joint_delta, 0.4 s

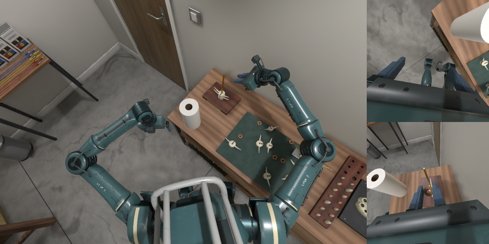R joints 96 40 -81 67 -69 60 -29, 662 -179 278, 46 59 -66, 79 -61 0, 23. L joints 118 50 -98 106 111 -98 57, 418 214 252, 0 0 -100, 0 -100 0, 110. Torso joints 251. Base. Camera 146 -31 1032, 36 14 -92, 3 -99 -14

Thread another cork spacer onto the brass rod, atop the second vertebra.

R515419495414484497516494 B500500500
